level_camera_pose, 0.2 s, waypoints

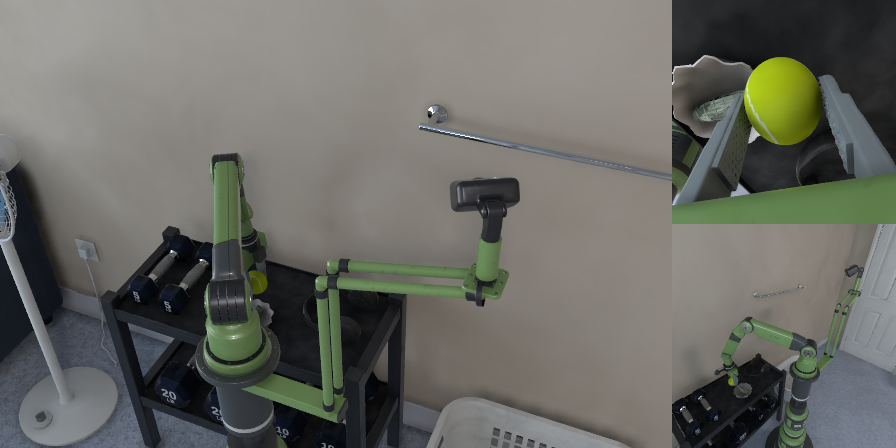R -262 1419 1524, 8 100 -5, 48 0 88, 57. Camera 2117, -2 63 78, 100 3 0
R435855631508600495548500588057

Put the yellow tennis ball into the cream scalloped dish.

R429854621513599493545500589056
